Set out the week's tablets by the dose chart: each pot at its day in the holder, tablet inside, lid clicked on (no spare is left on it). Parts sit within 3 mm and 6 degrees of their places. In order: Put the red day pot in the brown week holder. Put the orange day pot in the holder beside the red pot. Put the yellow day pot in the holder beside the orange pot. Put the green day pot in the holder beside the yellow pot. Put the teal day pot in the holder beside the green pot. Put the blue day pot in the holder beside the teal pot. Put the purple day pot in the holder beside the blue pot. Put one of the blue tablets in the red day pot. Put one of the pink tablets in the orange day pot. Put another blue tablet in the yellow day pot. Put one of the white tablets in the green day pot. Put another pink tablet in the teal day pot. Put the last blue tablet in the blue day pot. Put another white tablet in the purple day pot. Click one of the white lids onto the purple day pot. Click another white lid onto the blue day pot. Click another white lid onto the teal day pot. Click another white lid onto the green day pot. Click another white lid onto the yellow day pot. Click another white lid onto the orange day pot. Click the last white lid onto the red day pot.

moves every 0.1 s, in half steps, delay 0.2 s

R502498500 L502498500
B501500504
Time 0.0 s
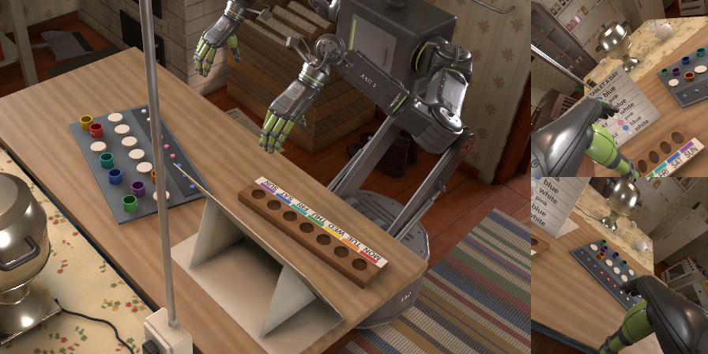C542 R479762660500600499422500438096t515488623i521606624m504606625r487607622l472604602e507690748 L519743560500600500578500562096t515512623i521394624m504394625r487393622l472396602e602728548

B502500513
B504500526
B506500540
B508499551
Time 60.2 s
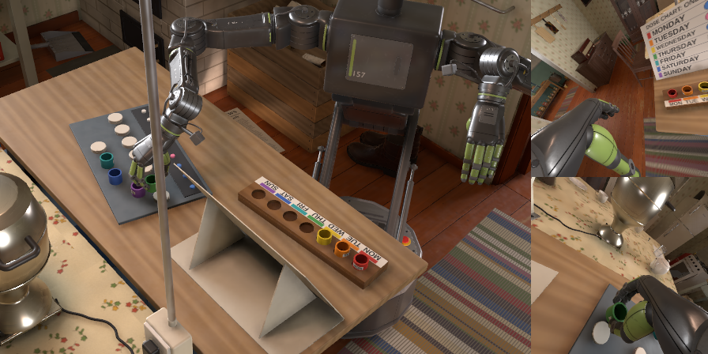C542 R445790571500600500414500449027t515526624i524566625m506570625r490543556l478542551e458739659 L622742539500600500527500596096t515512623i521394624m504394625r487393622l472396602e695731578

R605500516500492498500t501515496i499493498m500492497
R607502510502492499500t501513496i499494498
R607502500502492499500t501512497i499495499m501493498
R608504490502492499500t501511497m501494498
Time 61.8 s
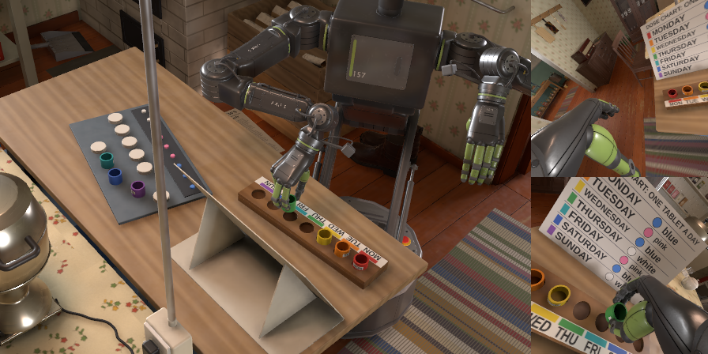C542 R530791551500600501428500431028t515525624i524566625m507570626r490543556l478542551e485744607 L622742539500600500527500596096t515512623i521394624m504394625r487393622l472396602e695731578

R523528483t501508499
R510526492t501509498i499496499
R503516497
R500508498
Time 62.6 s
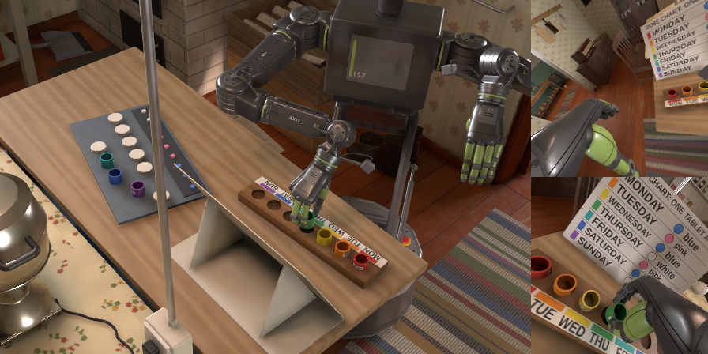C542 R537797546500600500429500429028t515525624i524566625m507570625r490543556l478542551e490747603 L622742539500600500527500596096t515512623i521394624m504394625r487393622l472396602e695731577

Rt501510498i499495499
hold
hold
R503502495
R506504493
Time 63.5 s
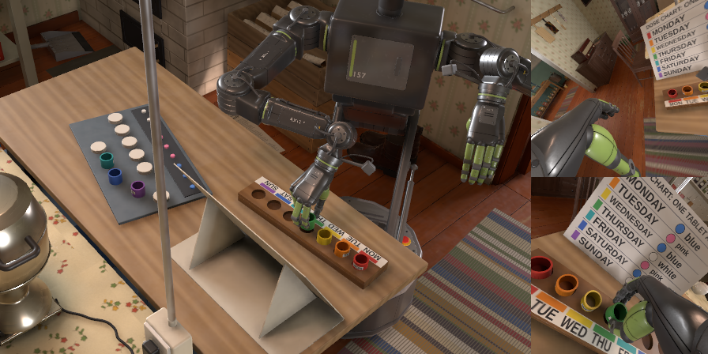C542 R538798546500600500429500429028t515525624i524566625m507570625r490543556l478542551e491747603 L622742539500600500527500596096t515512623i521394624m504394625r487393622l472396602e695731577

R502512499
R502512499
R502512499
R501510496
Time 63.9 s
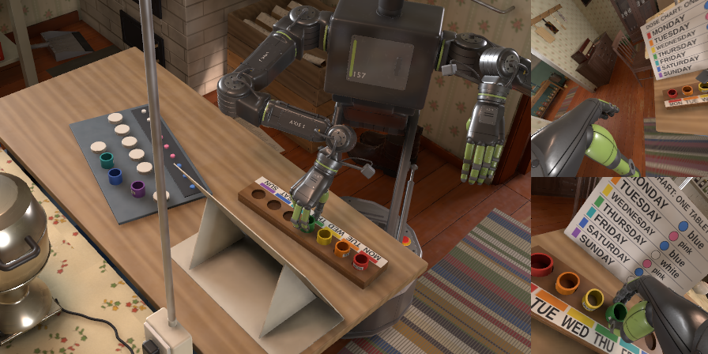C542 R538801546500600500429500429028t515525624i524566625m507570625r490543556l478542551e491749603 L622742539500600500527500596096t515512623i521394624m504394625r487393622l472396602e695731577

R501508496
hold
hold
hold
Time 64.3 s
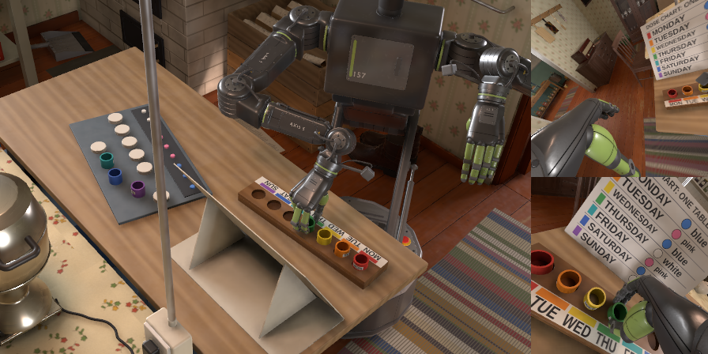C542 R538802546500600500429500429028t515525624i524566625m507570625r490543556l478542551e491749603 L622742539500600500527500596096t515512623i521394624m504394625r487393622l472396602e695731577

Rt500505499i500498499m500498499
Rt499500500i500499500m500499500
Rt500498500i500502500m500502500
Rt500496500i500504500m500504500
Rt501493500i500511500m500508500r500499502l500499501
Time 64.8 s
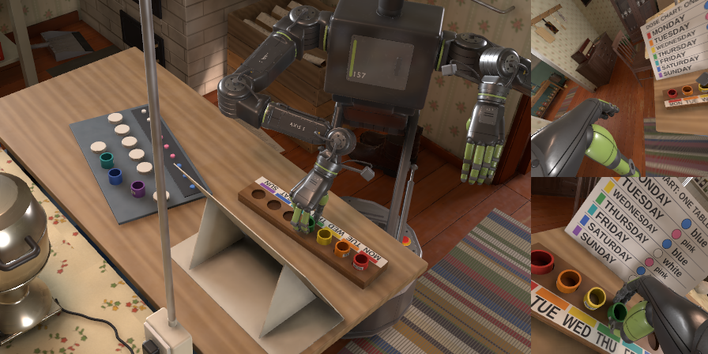C542 R538802546500600500429500429031t515524624i524567625m507571625r490543556l478542551e491749603 L622742539500600500527500596096t515512623i521394624m504394625r487393622l472396602e695731577

Ri500509500m500506500r500497503l500500503
Rt500496500m500502500r500498506l501498504
Ri500501500r500499504l501498506
R500498498r500500503
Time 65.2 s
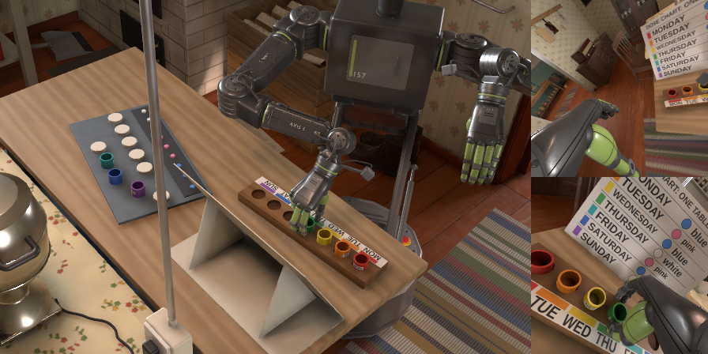C542 R538802546500600500429500429045t515517624i524577625m507578625r490540559l478541554e491749603 L622742539500600500527500596096t515512623i521394624m504394625r487393622l472396602e695731577

R500488498r500500502l500499504
R500476500r500500502l500500502
R496466501r500500502
R481468510500502500500r500500502
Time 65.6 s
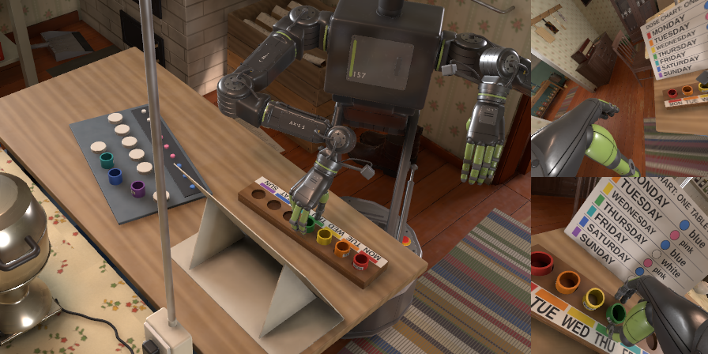C542 R538800546500600500429500429046t515517624i524577625m507577625r490540563l478539559e491748603 L622742539500600500527500596096t515512623i521394624m504394625r487393622l472396602e695731577

R459480525500504500500r500500502
R436492540502506500500e437488552
R419498550502506500500e427484568
R414500555500506500500
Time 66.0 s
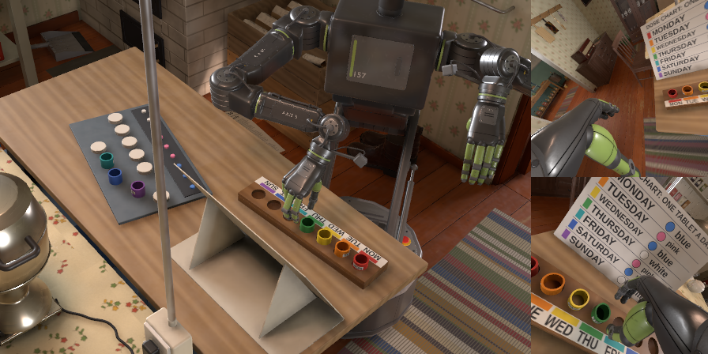C542 R529795552500600500428500431045t515517624i524577625m507577625r490540565l478539559e483745609 L622742539500600500527500596096t515512623i521394624m504394625r487393622l472396602e695731577

R414500555500508500500
R414500555502508500500
R414502555502506500500
R413502552502506500500
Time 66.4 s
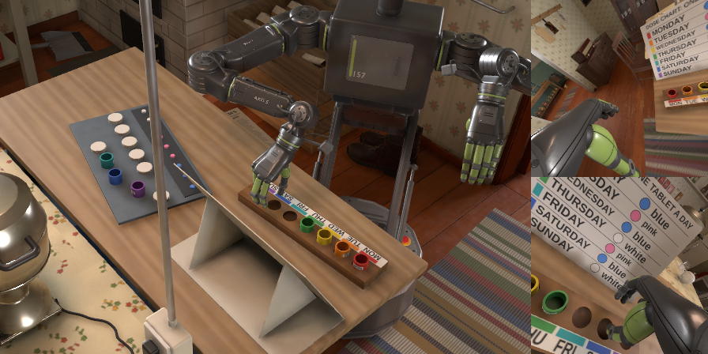C542 R509794564500600499424500435045t515517624i524577625m507577625r490540566l478539559e469744627 L622742539500600500527500596096t515512623i521394624m504394625r487393622l472396602e695731578

R411502550502508500500e457484607
R410502547500508500500e463480612
R408500545500506500500
R406500544502506500500
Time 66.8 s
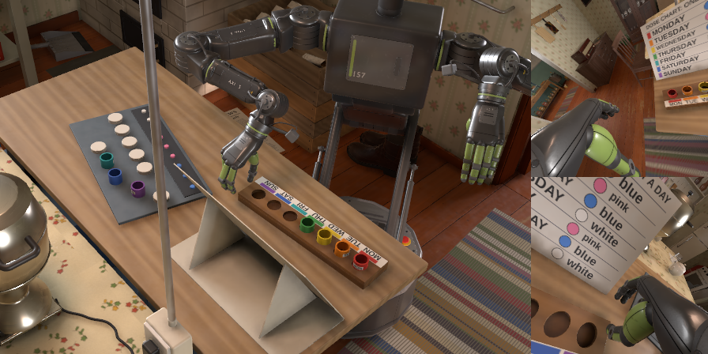C542 R489795576500600500421500439045t515517624i524577625m507577625r490540566l478539559e460741648 L622742539500600500527500596096t515512623i521394624m504394625r487393622l472396602e695731578

R405502542502508500500
R405502540500508500500
R404500536500508500500
R404500536500506500500
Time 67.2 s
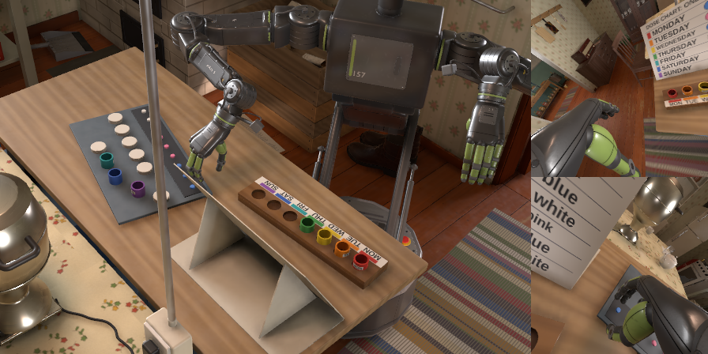C542 R468795586500600500418500443045t515517624i524577625m507577625r490540566l478539559e457739668 L622742539500600500527500596096t515512623i521394624m504394625r487393622l472396602e695731578

R403500533500506500500
R401500533500508500500
R401500531500508502500
R402500529500506502500
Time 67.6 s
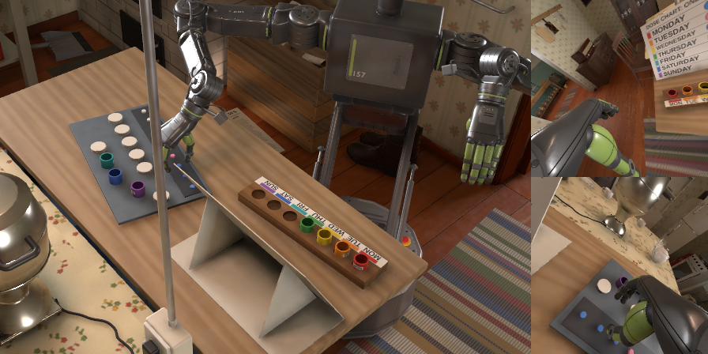C542 R447795594501600500415501448045t515517624i524577625m507577625r490540566l478539559e459737682 L622742539500600500527500596096t515512623i521394624m504394625r487393622l472396602e695731578

R401500526500506500500
R401500526502508500500
R401500526501508502500
R407500524500506502500
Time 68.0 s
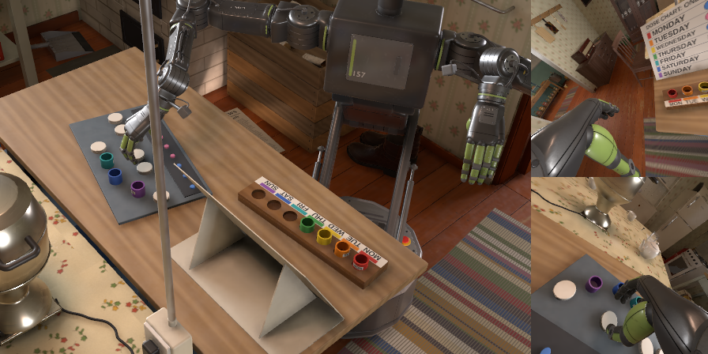C542 R424795601501600500412501452045t515517624i524577625m507577625r490540566l478539559e460736686 L622742539500600500527500596096t515512623i521394624m504394625r487393622l472396602e695731578

R420500521500504500500
R440500516
R461500509500502502500
R477500502
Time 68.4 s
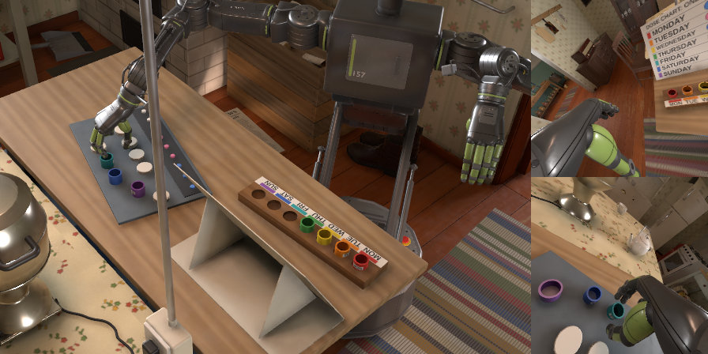C542 R407795606501600500411501455045t515517624i524577625m507577625r490540566l478539559e460736685 L622742539500600500527500596096t515512623i521394624m504394625r487393622l472396602e695731578

R492500500
hold
hold
hold
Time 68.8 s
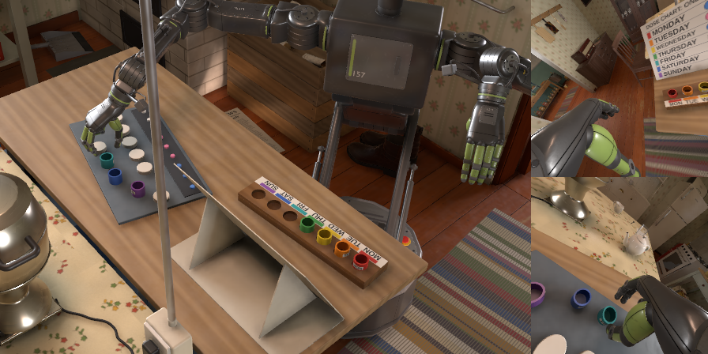C542 R403795607500600500410500455045t515517624i524577625m507577625r490540566l478539559e459736685 L622742539500600500527500596096t515512623i521394624m504394625r487393622l472396602e695731578

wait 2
R500520498
R499540498
R499542496
R501534496
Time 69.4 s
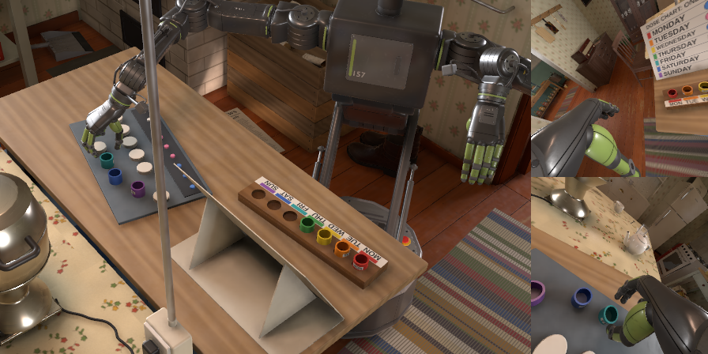C542 R403799607500600500410500455045t515517624i524577625m507577625r490540566l478539559e459736684 L622742539500600500527500596096t515512623i521394624m504394625r487393622l472396602e695731578

R502522499
R502510499
hold
hold
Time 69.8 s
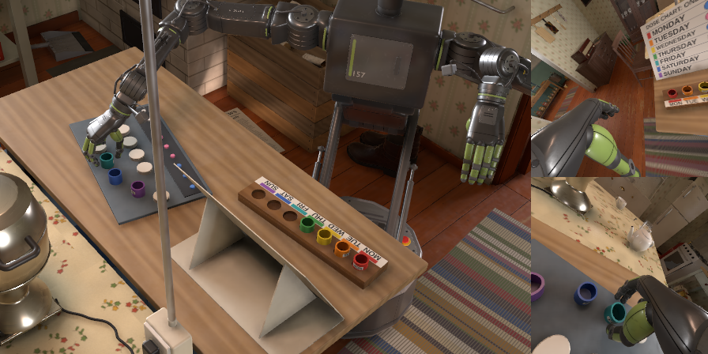C542 R403805607500600500410500455045t515517624i524577625m507577625r490540566l478539559e459737683 L622742539500600500527500596096t515512623i521394624m504394625r487393622l472396602e695731578

hold
Rt500510500i500495500m500490500
hold
Rt500504500i500495500m500495500
Rt500499500i500495500
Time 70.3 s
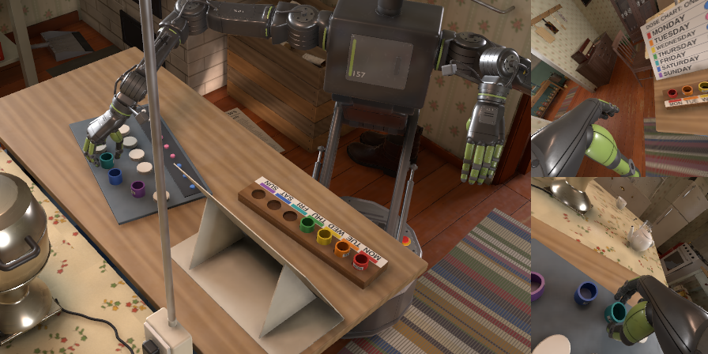C542 R403805607500600500410500456034t515523624i524573625m507570626r490540566l478539559e459737683 L622742539500600500527500596096t515512623i521394624m504394625r487393622l472396602e695731578

Rt500500499i500499500m500498500
Rt501515497i499494499m499492498r500500499l501500499
Rt502528492i498489497m499486495r500500497l501500497
Rt503534487i498485495m499482492
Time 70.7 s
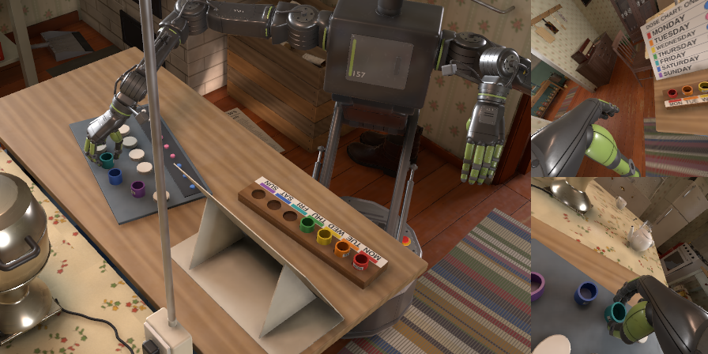C542 R403805607500600500410500455031t515524624i524569625m507569626r490540566l479539559e459737683 L622742539500600500527500596096t515512623i521394624m504394625r487393622l472396602e695731578

Rt502529490i499487496m499483493r500500497l501500497
Rt502525492i499488497m500484494r500500497l501500498
Rt500516496i499493498m500488496l500500498
Rt500514497i499494499m500490497r500500497l500500498
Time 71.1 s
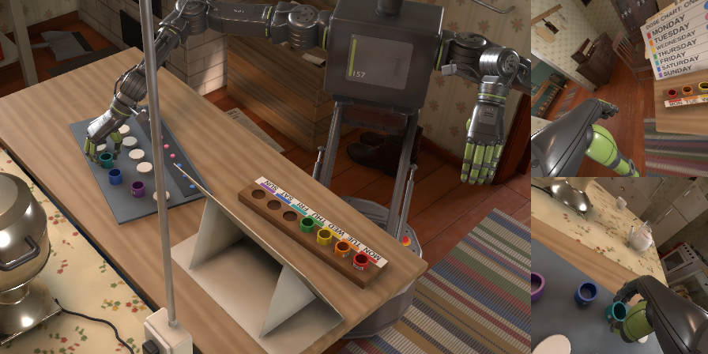C542 R403805607500600500410500456027t516526624i524568625m506569625r491540562l480539556e459737683 L622742539500600500527500596096t515512623i521394624m504394625r487393622l472396602e695731578

Rt500512497i499496499m500491497l500500498
R500496498t500510498i499497500m500493498r500501497l500501498
R500488498t500510498i499498500l500501498
R503474497t500509498
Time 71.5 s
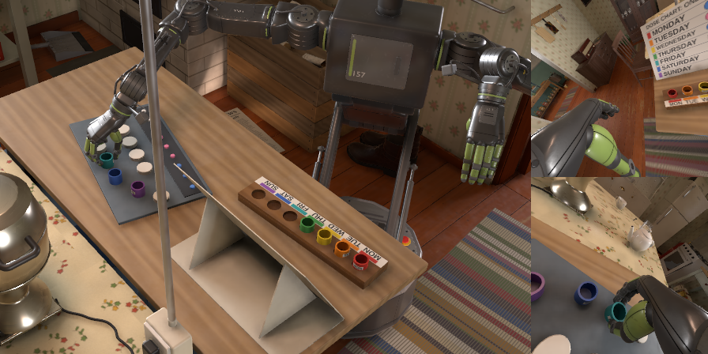C542 R403804607500600500410500455029t515525624i524568625m506569626r491540558l479540553e459737683 L622742539500600500527500596096t515512623i521394624m504394625r487393622l472396602e695731578

R505462495r499501499l500501499
R517454492500498500500t500509498
R534450486500496500500r499501499l500501499
R559460478500494500500r500502499
